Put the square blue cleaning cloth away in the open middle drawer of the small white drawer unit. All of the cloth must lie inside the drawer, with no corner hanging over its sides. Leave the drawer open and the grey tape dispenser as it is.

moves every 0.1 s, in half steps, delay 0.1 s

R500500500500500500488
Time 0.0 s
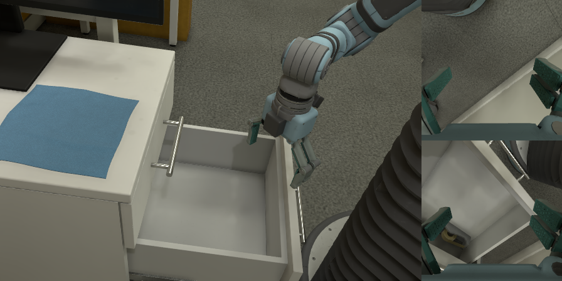C543 R546634379500600500564500423120e580585427 L607634259500600500564500423120e650594295

R485490495499506503500
R461474490497512503472
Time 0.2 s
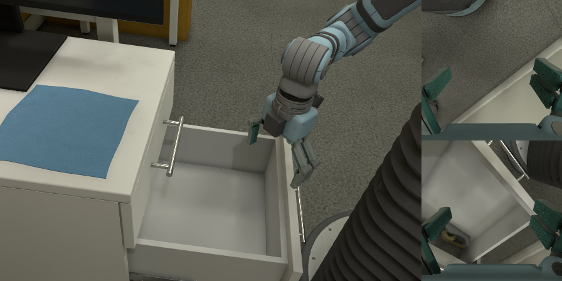C543 R545634378500600500564500423117e580585427 L607634259500600500564500423120e650594295

R439460484496520506500
R420450479495528509485
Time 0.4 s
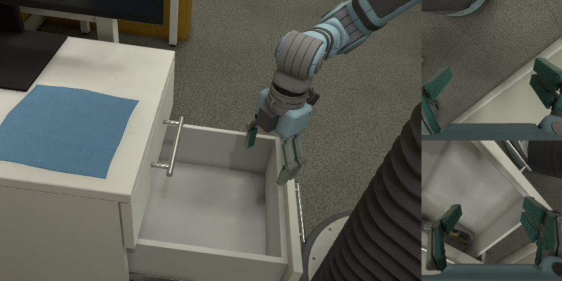C543 R540630377498600499559500419091e576584427 L607634259500600500564500423120e650594295

R408442478493530509500
R408440478491530510490
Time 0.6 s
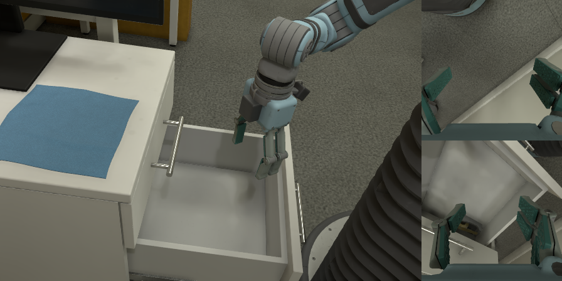C543 R531624374495600497550500413080e569582425 L606634259500600500564500423120e650594295

R408438478489532511500
R412440481489530511500
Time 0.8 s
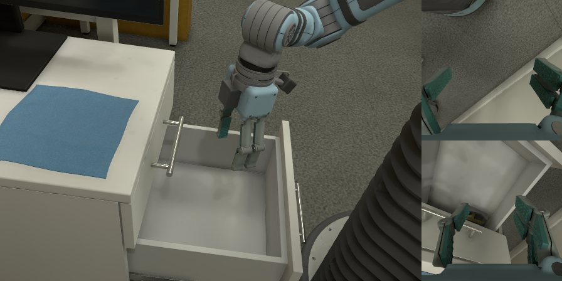C543 R520617372492599494539498408074e561579422 L606634259500600500564500423120e650594295

R419446482491528510500
R430452484491524510500
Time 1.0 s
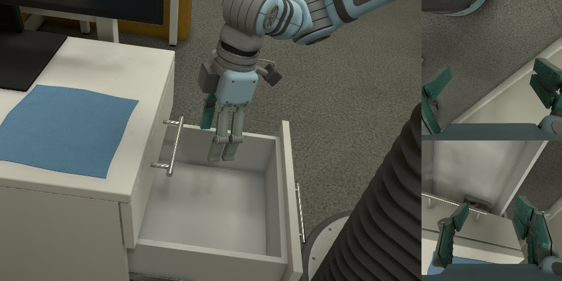C543 R511611370488599491529495404074e555576418 L606634259500600500564500423120e650594295

R443460487493520509500
R453468492495516509497
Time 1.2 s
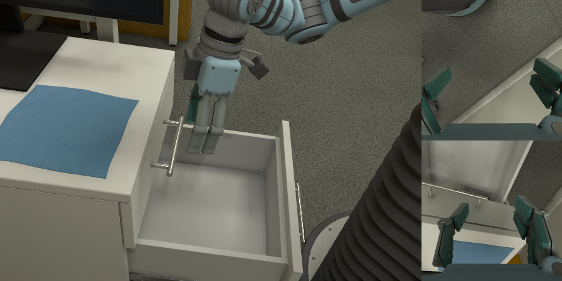C543 R504606368485598490520493402074e551574415 L606634259500600500564500423120e650594295

R469480493496510506500
hold
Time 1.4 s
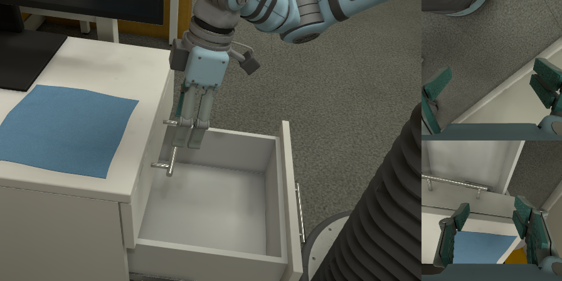C543 R499603367482598489515491402071e548573412 L606634259500600500564500423120e650594295

R498498501499502503500
R500500500
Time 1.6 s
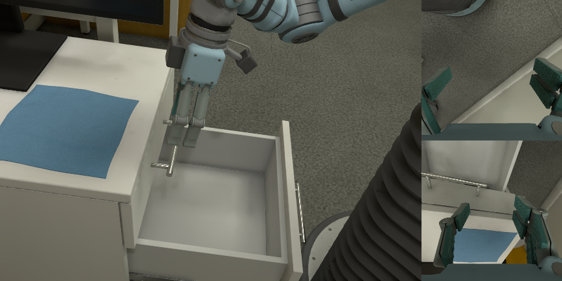C543 R498602367481598488514491401071e548572412 L606634259500600500564500423120e650594295

hold
hold
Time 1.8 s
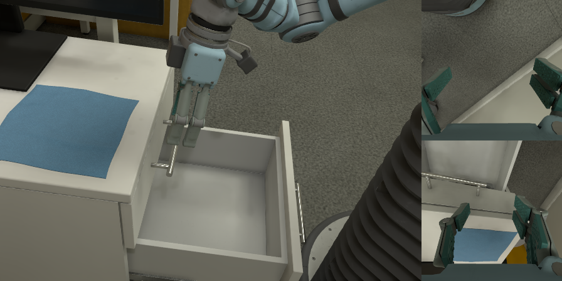C543 R498602367481597488514491401071e548572412 L606634259500600500564500423120e650594295

R496498502
R475496502502506499500
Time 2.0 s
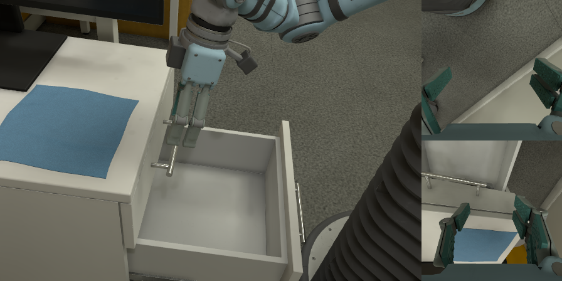C543 R498602367481597488514491401071e548572412 L606634259500600500564500423120e650594295

R450492504503514497500
R428492504505518496500
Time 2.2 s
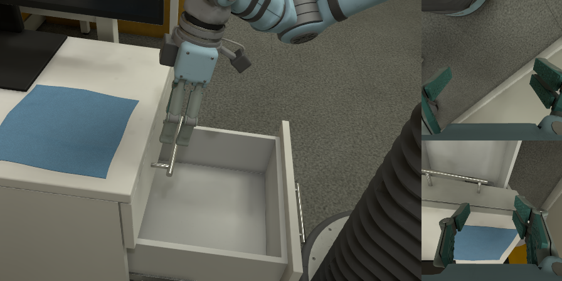C543 R494602367481598490510491401071e547572410 L607634259500600500564500423120e650594295

R418492506505520496500
R414496506505522496500
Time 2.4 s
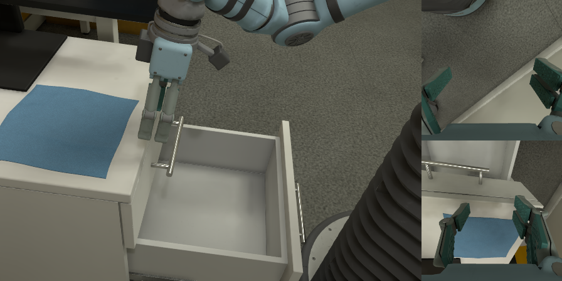C543 R486601368483598492503493400071e543570404 L606634259500600500564500423120e650594295

R415500505507522497500
R428508504506520500500
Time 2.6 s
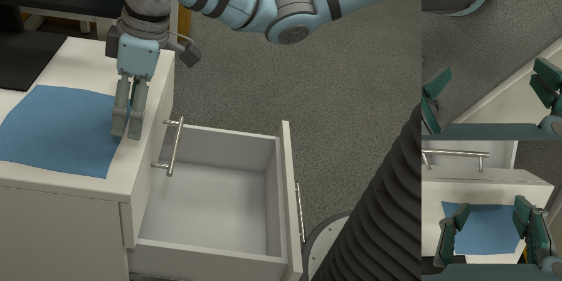C543 R476601368486599495495494400071e538565396 L606634259500600500564500423120e650594295

R443516504505516502500
R462522503504510505500
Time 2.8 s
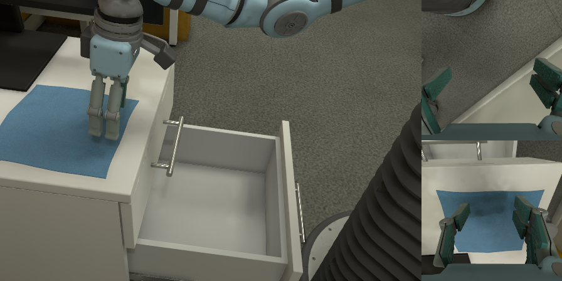C543 R469603369488599498487496401071e534558388 L606634259500600500564500423120e650594295

R480522500
R492514501502502504500
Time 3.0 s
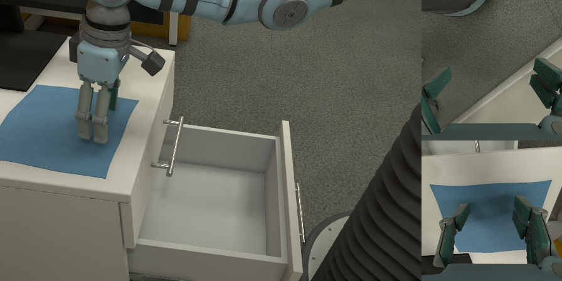C543 R466605369487599499485497401071e532553384 L606634259500600500564500423120e650594295

hold
hold
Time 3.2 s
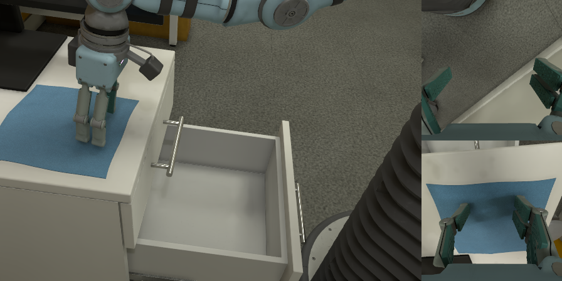C543 R465606369486599500484498401071e531552383 L606634259500600500564500423120e650594295

R499500498
R499502498
